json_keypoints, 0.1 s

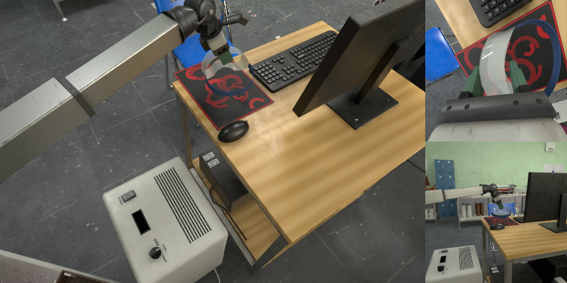R 568 964 116, 38 21 -90, 47 -88 0, 49. Camera 687 245 692, -11 54 -84, 97 23 1
{"arm": {"points": [521.9, 939.4, 224.4, 551.3, 994.4, 116.3, 584.0, 933.7, 116.3]}}

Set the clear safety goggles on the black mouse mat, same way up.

{"arm": {"points": [510.5, 950.1, 197.9, 540.8, 1003.6, 89.9, 571.5, 946.1, 89.7]}}
